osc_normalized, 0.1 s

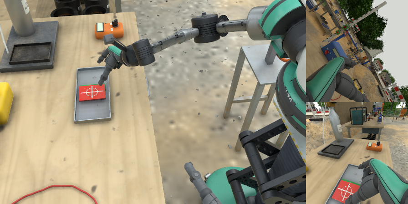R 630 -287 960, 63 3 -78, 3 -100 -1, 65, tips 15 -8 124, 15 101 125, 6 44 71, -10 40 61, -22 40 56. L 497 268 1162, 63 -76 15, -78 -63 6, 96, tips 15 12 123, 21 -106 124, 4 -106 125, -13 -107 122, -28 -104 102. Camera 554 507 1661, -8 -67 -74, -99 13 0

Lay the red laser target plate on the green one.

[-0.051, -0.023, 0.064, 0.000, 0.000, 0.000, -0.50, 0.000, 0.000, 0.000, 0.000, 0.000, 0.000, 0.000, 0.000, 0.000, 0.000, 0.000, 0.000, 0.000, 0.000, 0.000, 0.000, 0.000, 0.000, 0.000, 0.000, 0.000, -1.00, 0.000, 0.000, 0.000, 0.000, 0.000, 0.000, 0.000, 0.000, 0.000, 0.000, 0.000, 0.000, 0.000, 0.000, 0.000]
